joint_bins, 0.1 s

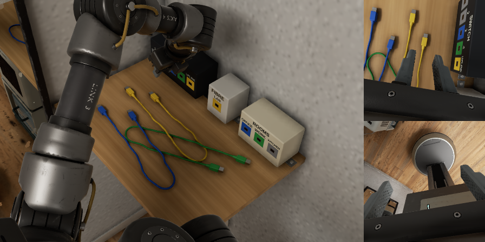R joints 154 -3 -98 101 -57 60 -151, 312 51 364, 0 0 -100, 0 -100 0, 110. L joints -19 129 -32 86 -58 18 35, 255 813 157, -28 41 -87, 83 56 0, 28. Torso joints 726. Camera 275 -159 1002, 2 68 -73, 100 -2 2

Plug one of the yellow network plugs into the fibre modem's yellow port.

128 128 128 128 128 128 128 255 128 128 128 128 128 128 128 66 128
